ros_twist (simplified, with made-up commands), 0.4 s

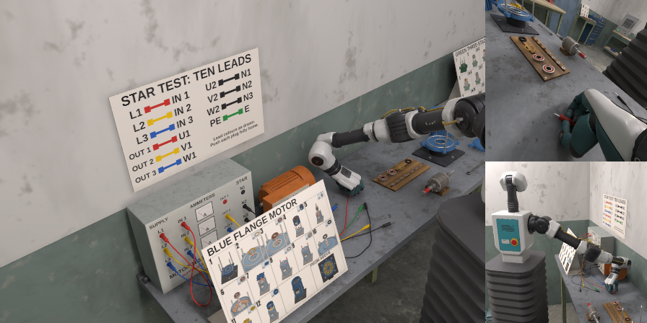R 128 -618 -6, -14 -18 -97, -80 60 0, 0, tips 18 37 105, 19 55 107, 7 44 69, -10 40 61, -21 39 55. Base. Camera 763 639 1004, -15 -84 -52, -97 24 -9

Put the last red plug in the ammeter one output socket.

twist: {linear: {x: 0.000, y: -0.001, z: 0.012}, angular: {x: 0.00, y: 0.00, z: 0.00}}
gripper: {position: 0.000}
thumb: {thumb_x: 0.000, thumb_y: 0.000, thumb_z: 0.000}
index: {index_x: 0.000, index_y: 0.000, index_z: 0.000}
middle: {middle_x: 0.000, middle_y: 0.000, middle_z: -0.011}
ring: {ring_x: 0.000, ring_y: 0.002, ring_z: -0.006}
little: {little_x: -0.002, little_y: 0.003, little_z: -0.006}
cmd_vel: {linear: {x: 0.000, y: 0.000}, angular: {z: 0.000}}
